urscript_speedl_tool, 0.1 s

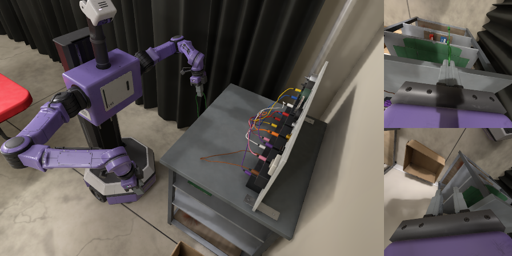R -137 843 470, 29 96 6, -19 0 98, 27. L 116 820 1068, 21 97 -13, 53 0 85, 3. Base. Camera 1674, 6 72 69, 100 -8 0

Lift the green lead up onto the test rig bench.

speedl(in_tool([0.000, 0.000, 0.000, 0.00, 0.00, 0.00]), a=5) # right
rq_move(180) # right
speedl(in_tool([0.000, 0.000, 0.000, 0.00, 0.00, 0.00]), a=5) # left
rq_move(254) # left
set_base([0.000, 0.000, 0.00])
